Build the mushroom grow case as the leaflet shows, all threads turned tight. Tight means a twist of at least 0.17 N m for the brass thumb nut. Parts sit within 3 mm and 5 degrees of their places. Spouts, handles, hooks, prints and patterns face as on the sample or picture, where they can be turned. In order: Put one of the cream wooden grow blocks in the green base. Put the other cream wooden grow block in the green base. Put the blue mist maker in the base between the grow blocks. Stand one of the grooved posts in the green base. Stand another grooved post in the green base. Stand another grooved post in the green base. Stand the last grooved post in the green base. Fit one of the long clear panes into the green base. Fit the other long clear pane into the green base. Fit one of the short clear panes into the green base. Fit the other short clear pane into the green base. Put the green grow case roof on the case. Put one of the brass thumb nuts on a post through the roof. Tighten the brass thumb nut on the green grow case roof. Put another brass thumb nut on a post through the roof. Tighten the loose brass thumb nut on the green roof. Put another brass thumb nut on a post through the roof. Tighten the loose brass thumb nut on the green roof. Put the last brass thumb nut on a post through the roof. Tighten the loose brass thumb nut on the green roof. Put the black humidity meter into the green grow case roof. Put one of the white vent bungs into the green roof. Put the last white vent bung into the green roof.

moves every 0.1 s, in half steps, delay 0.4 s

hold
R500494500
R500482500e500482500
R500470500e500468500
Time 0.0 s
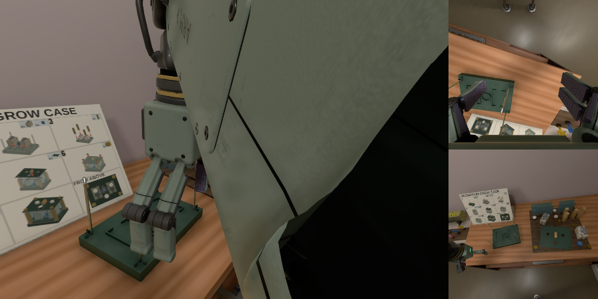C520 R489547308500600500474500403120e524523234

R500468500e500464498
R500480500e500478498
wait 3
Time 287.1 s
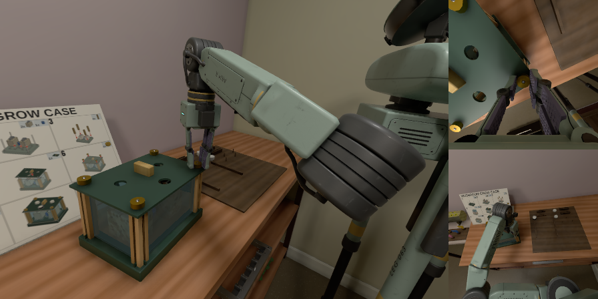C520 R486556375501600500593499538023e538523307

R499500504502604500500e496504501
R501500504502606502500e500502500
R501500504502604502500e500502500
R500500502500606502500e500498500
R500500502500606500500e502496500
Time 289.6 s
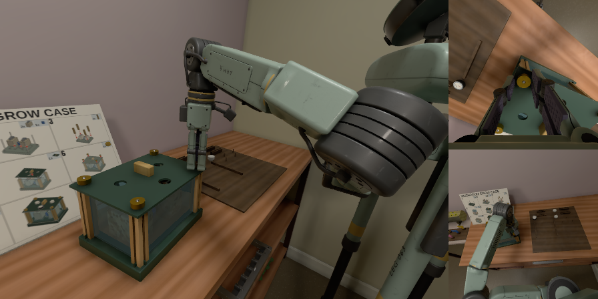C520 R486556376500600500511500401031e542516308

R500500500500394498500e498502500
R500500500500394498500e498504498
R500500500500396500500e498506498
R500500500500396500500e498506498
R500500500500396500500e502498500
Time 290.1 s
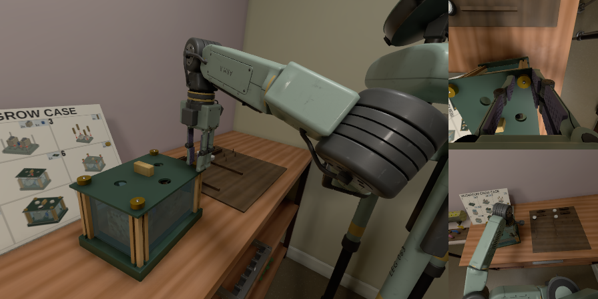C520 R486556376500600501593500463031e542516308

R500500498500394500500e498502500
R502500498500394498500e500498500
R500500500500394498500e500498500
R500500500500396500500e500502500
R500500500500396500500e502500500
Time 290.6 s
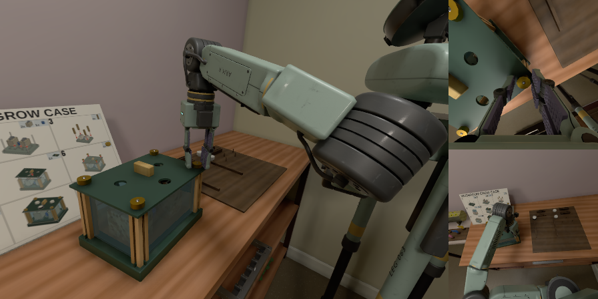C520 R486556375500600501583500556031e542517307

R502500500500396500500e500502500
R502500500500396500500e502498500
R500500500500396498500e500498500
R500500500500396498500e496502501
R500500502500394500500e500496502
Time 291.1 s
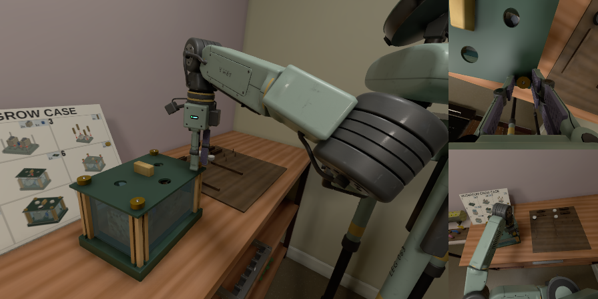C520 R486556375500600501499499600031e542517307

R500500502500398500500e500500500
R500500500500394498500e500498502
R500500500500396498500e498500502
R500500500500404500500e502496502
R500500500500420500485e504492501
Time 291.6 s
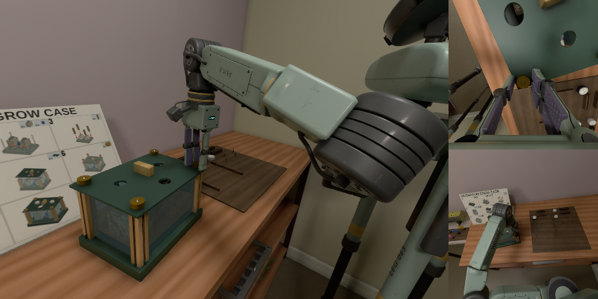C520 R486556375500600501422500563031e542517307

R500500500500448500500e500496502
R500500500500476500500e496506499
R500500500500500500500
R500500500500518500500
R500500500500550500500
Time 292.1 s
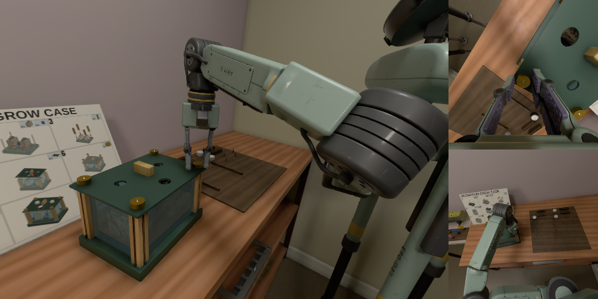C520 R486556375500600501404500474029e543516308

R500500500500580500500e475540497
R500500498500598500500e477538497
R500500498500604500500e492514500
R498500498500606502500e498504500
R498500498500606502500e506494499
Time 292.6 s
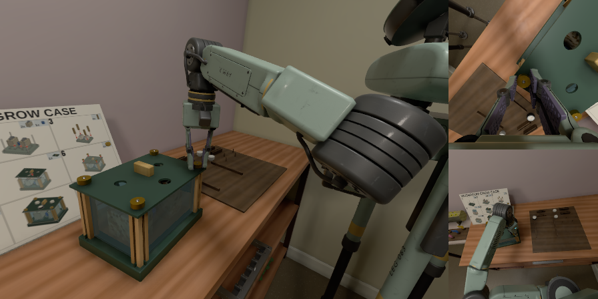C520 R487556376500600501400500493022e539521307

R498500500500606502500e502498500
R498500500500604502500e502498500
R498500500502606502500e504496499
R498500500502606502500e502502498
R496500501502604502500e502498500
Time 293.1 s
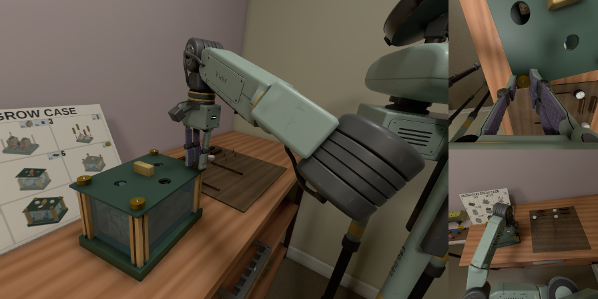C520 R487556375501600500437500578022e538523307

R496500501502604502500e496510499
R496500501502604502500e498504500
R497500503502606502500e500502500
R498500502502604502500e502498500
R498500502502604500500e502496500
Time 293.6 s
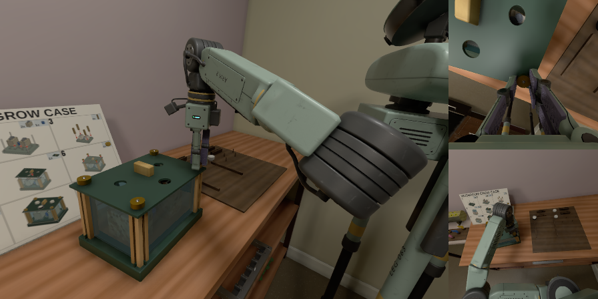C520 R487556375501600500529500596022e538523307

R498500502502602500500e498502500
R498500502502604500500e502498500
R498500502502606500500e494508501
R498500502502602500500e498502500
R499500504502606500500e498502500
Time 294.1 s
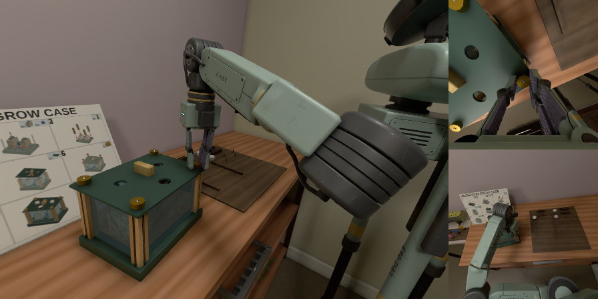C520 R486556375500600500592500539022e538522307

R500500502500602500500e500500500
R500500502500604500500e502496500
R500500502500604500500e500500500
R500500502502606500500e504496499
R500500502502606500500e498506498
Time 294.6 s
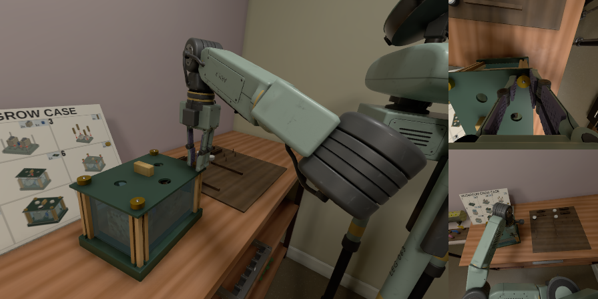C520 R486556375500600500578500438022e538523307

R500500502500604502500e500502498
R502500502502606502500e497512497
R502500500502604500500
R500500500500596500500e492514500
R500500500500560500500e506494499
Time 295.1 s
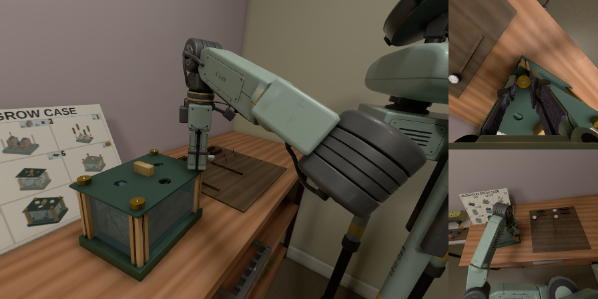C520 R486556376501600500493500400022e538523307

R500500500502524500500
hold
hold
R500500500500494500510
R500500500500482500509
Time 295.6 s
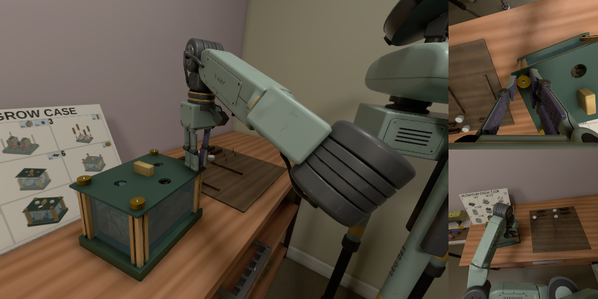C520 R486556376500600500427500431022e537525307

R500500500500448500500
R500500500502414500500e527458500
R500500500500398500500
R500500500500394500500e513476503
R498500500500394500500e504494501
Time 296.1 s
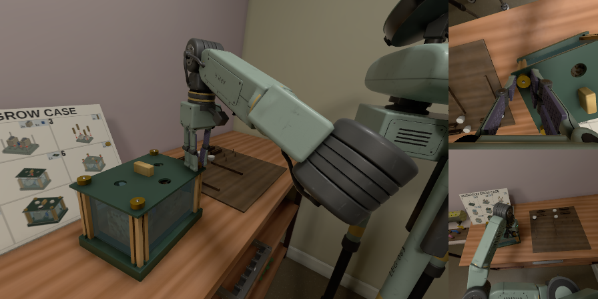C520 R486556376500600500430500429029e537524307

R498500500502394500500e500500500
R500500500500394500500e500500500
R500500500500394500500e502498500
R500500498500396498500e498504500
R500500498500396498500e502498500
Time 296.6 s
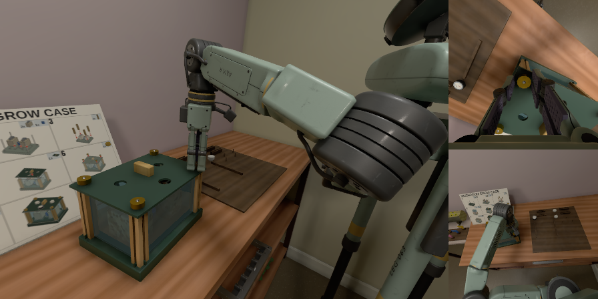C520 R486556376500600500511500401031e542517308

R500500500500394500500e502498500
R500498500500394500500e500502498
R500500500500394500500e502500500
R500500500500396500500e500504498
R500500500500396500500e502498500
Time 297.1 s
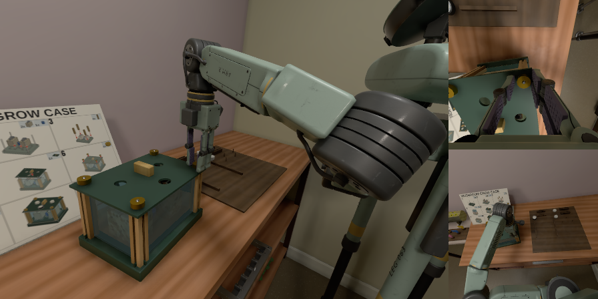C520 R486557375501600500589499454031e542517308

R500500500500394500500e502498500
R502500498500394500500e500504498
R500500498500394500500e502498500
R500500500500394498500e498500500
R502500500500396498500e500498502
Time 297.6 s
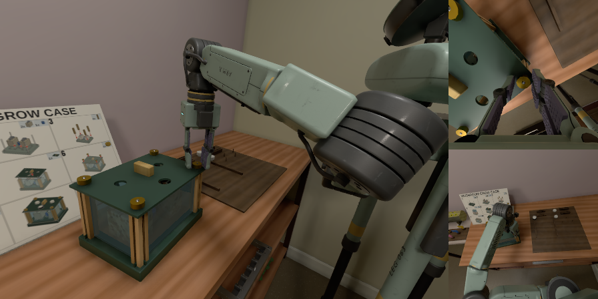C520 R486556376500600501588500548031e542516308

R500500500500396500500e500500500
R500500500500394500500e496508499
R500500502500394500500e498504498
R500502500500394500500e498502500
R502500500500394498500e498502500
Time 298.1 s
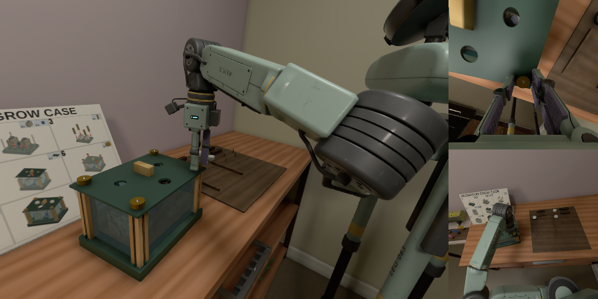C520 R486556375501600500499500600031e542516307

R502500500500394498500e502496502
R500500502500396500500e498502500
R500500502500396500500e500498500
R500500500500404500500e505490503
R500500500500420500479e505492503
